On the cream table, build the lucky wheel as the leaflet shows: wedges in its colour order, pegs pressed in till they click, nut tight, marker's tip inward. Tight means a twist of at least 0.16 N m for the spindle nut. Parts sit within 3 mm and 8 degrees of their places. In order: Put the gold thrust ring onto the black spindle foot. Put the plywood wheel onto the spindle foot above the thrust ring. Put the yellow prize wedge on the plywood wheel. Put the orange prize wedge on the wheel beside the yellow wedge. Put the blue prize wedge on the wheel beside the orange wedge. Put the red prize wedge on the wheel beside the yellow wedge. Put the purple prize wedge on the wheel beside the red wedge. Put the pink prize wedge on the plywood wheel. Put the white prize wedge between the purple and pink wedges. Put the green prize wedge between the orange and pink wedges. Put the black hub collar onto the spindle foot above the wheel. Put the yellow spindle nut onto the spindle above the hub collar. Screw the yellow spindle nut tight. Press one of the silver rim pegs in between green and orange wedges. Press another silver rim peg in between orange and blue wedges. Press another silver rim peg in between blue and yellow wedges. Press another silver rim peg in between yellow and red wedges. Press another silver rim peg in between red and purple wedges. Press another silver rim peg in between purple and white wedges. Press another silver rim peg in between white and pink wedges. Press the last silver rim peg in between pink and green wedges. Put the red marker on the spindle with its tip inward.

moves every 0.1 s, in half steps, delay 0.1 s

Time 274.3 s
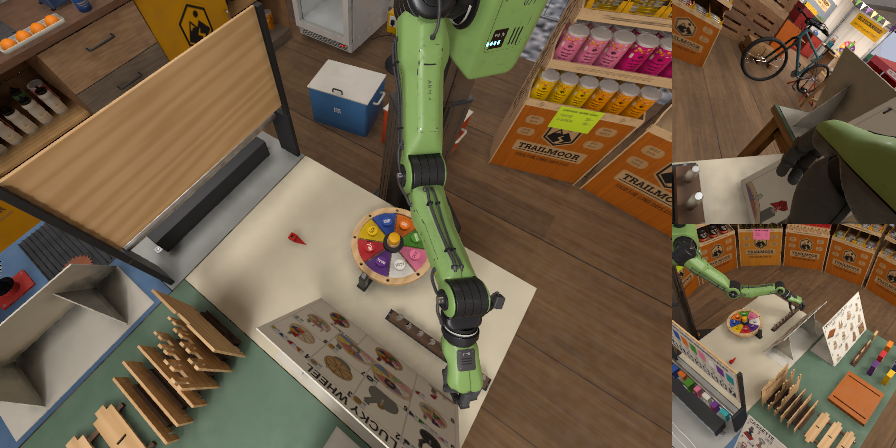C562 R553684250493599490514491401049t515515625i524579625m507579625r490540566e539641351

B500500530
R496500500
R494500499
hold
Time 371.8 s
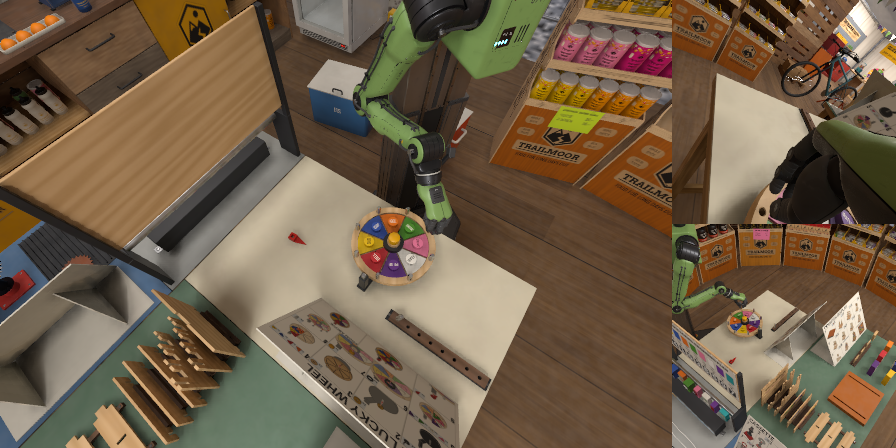C562 R552690344495599489532491406007t515536624i524558625m506558625r490540566e513659437

R471480431499516502500
R464492409497522501500t500496500
R460500403497526501500
R459500402499526502500
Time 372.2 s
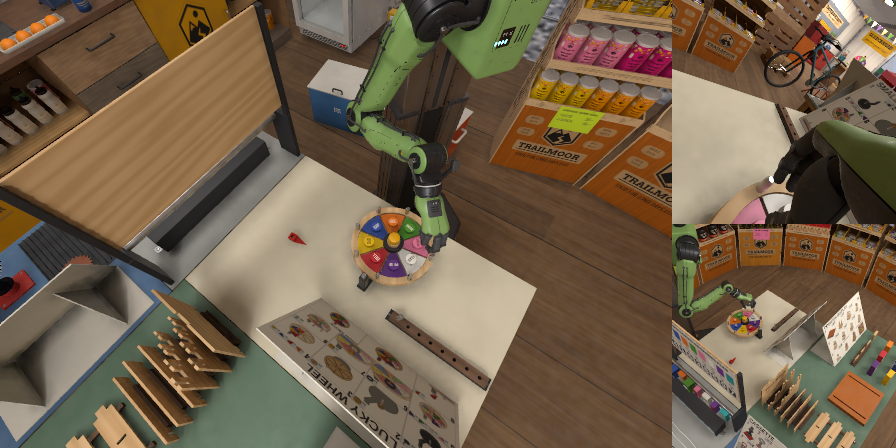C562 R546686329493599488519490402029t515525624i524569625m506569625r490540566e508661422

R459500400499526502500
R458502399500526500500
R457506401500526500500
R456514403500522500500
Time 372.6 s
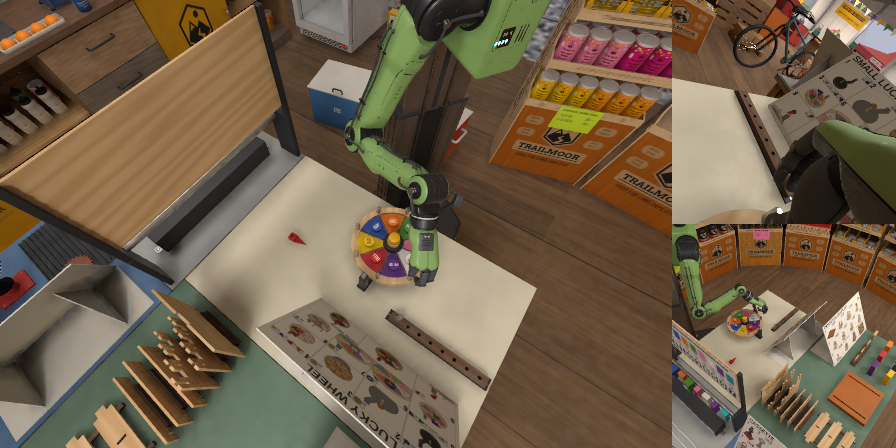C562 R537687308490599490499490400030t515524624i524569625m506570625r490540566e507661402

R460524409500518500500
R465530421500514500500
R471532437500510500500
R479524456498506499500
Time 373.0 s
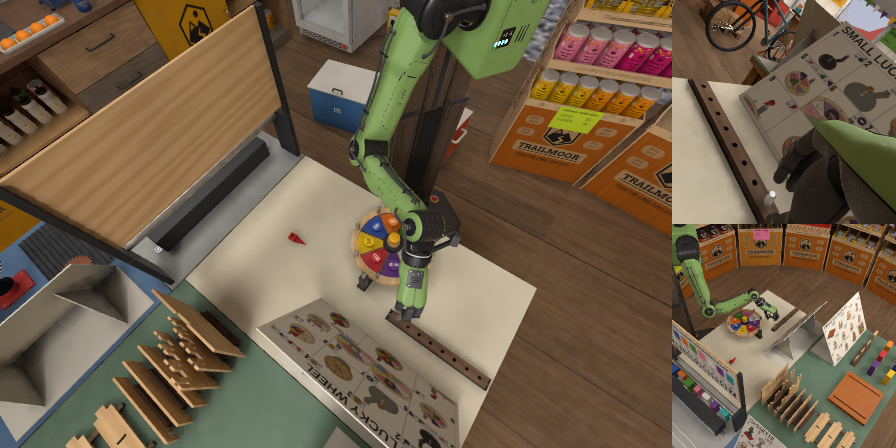C562 R529693290490599493486492401030t515524624i524569625m506570625r490540566e509659386

R485516475
R492508489
R496502498500500500500
hold
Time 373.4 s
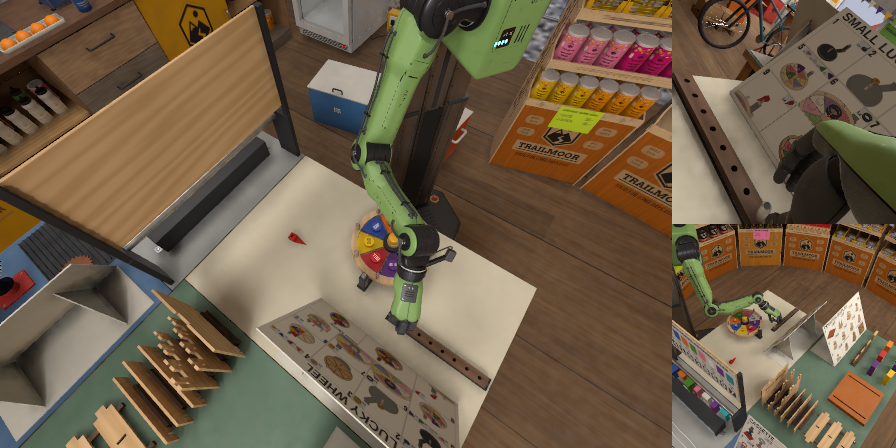C562 R527696285490599493484491402030t515524624i524569625m506570625r490540566e510658382

hold
R502510501500498500500t500505500i500497500m500496500
R502522501t500506500i500496500
R500528500500496500500t500506500i500496500m500496500
R500528500500496500500t500505500i500496500m500496500
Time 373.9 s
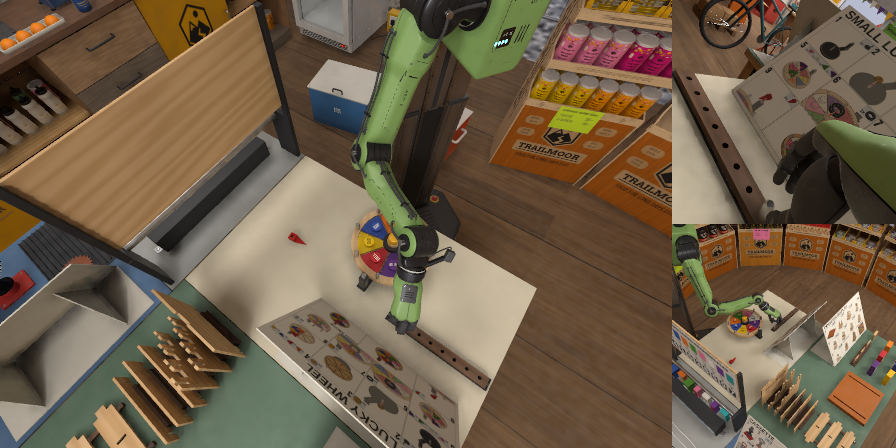C562 R527698285490599493485491401024t515528625i524567625m506567625r490540566e511658382

R500524500500496500500t500504500i500496500m500496500
R502518501t500504500i500496500m500496500
R502510501500498500500t500505500i500496500m500496500
Rt500505500i500496500m500496500
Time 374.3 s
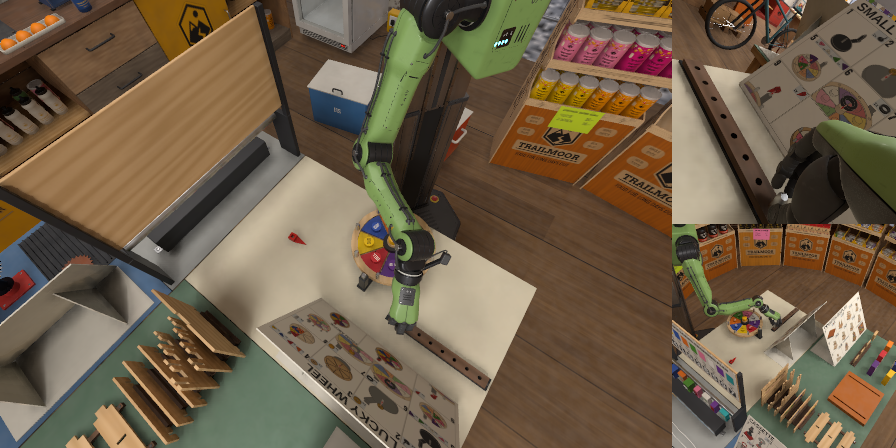C562 R527703285490599493488491401013t515534625i524562625m506562625r490540566e512659383

R500500500t500505500i500495500m500495500
Rt500500499i500495500m500501500
Rt500499499i500495500m500501499
Ri500495500
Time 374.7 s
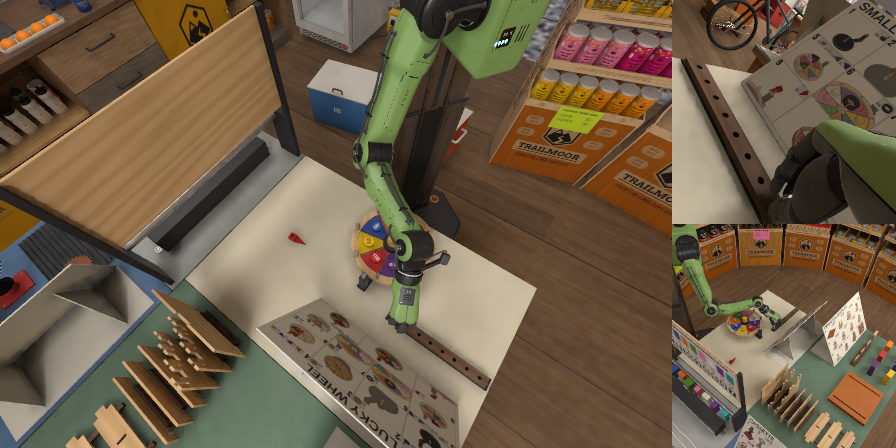C562 R527704285490599492488491401006t515537625i524556625m506560626r490540566e512659383

Rt500501500i499499500m500499500
Rt501508498i499498499m500496499r500500499
R498500499t501515495i498496497m500492497r500500497
R496500498500502500500t501515495i499495498m500492497
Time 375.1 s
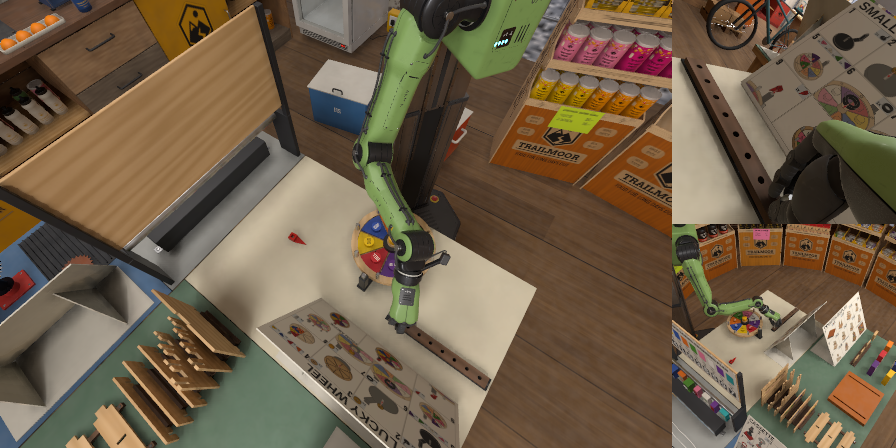C562 R527704285490599492488491401002t516538624i523552625m506560625r490540565e512659383

R494500499m499491496r500500497
R494500499500502500500i499497499m499491496r500500497
R494500499i499496498m499490496
R494500499t499514495i499495498m500489495r500500497
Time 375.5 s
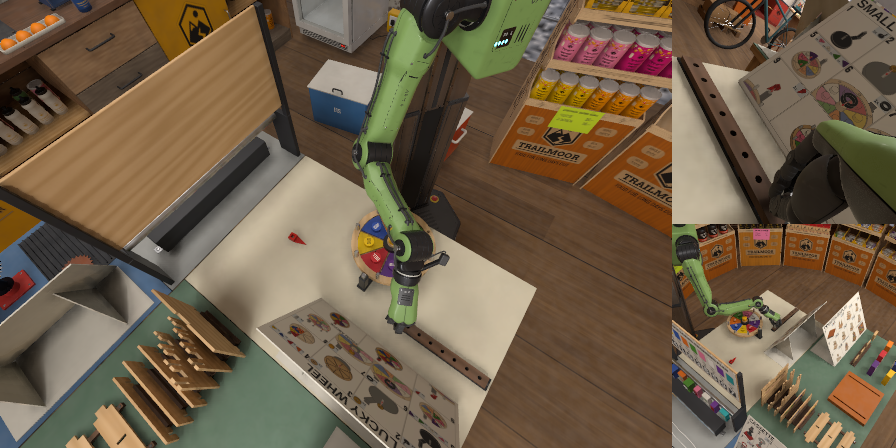C562 R526704285490599492487491401000t517540623i523551624m506560625r490540562e511659383

hold
Rr500501497
R496502498500500500500
Rr500501498
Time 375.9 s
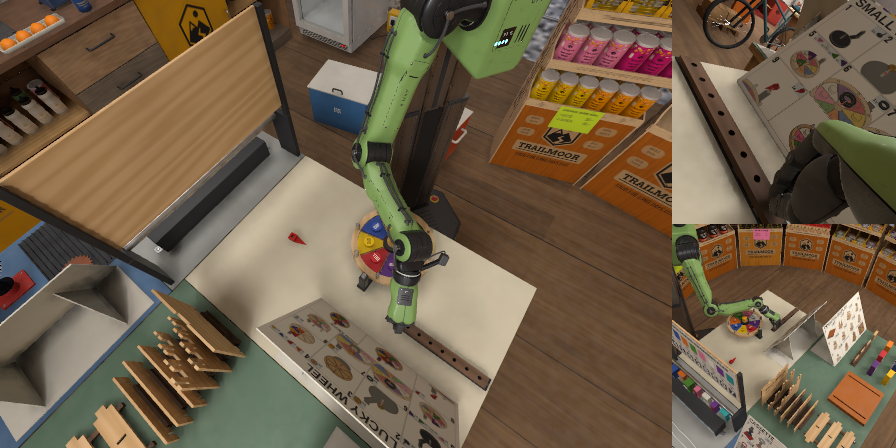C562 R526704285490599492487491401000t517540624i523550624m506560625r490541558e511659383

Rt499510496i499497498m499492496
R498502499t500504499i500499500m500497499r500500501
Rt500499500i500501500m500501500
Rt500498500i500502500m500502500
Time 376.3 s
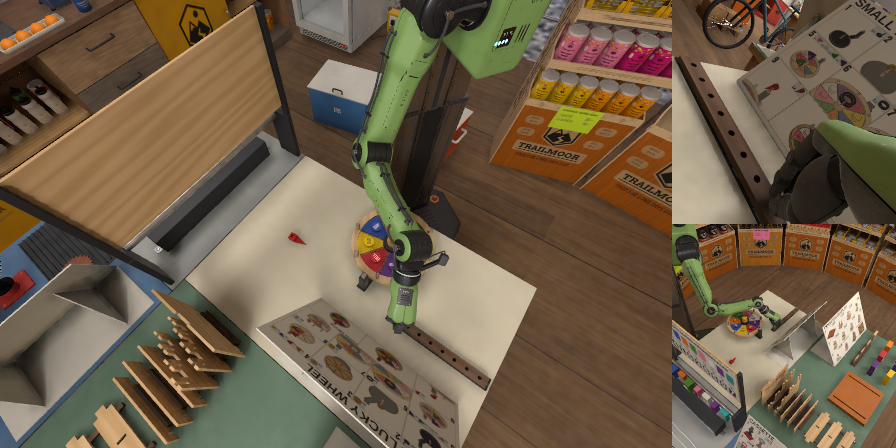C562 R526704285490599492487491401000t517540624i523550624m506560626r490542557e511659383

Rt500497500i500503500m500503500
R500500500t500496500i500504500m500504500
Rt498494501i500508501r500499503
Rt498494501i500508501m500499500r500499505
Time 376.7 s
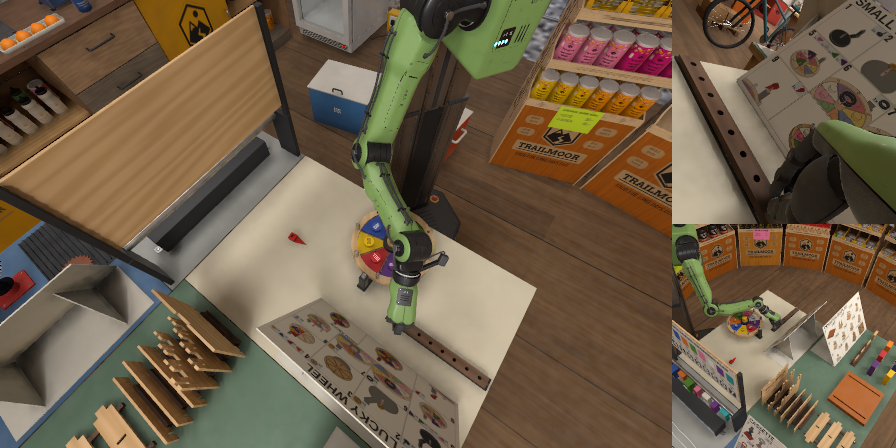C562 R525704285490599493487491401007t517537624i523554624m506564626r490541558e511659383

Rr500499506
Ri500503501
Rr500500503
R500500500t499506500i500496500m500495500
